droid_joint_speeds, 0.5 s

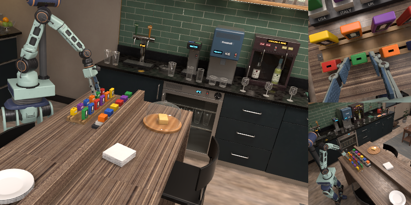R joints -37 16 30 124 -37 29 56, 273 402 68, 27 22 -94, 63 -78 0, 55. Torso joints 451. Base. Camera 2030 -442 842, -73 57 -39, 57 81 12

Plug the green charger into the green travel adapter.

[0.00, 0.00, 0.00, 0.00, -0.01, 0.00, 0.01, 0.88, 0.000, 0.000, 0.000, 0.000]
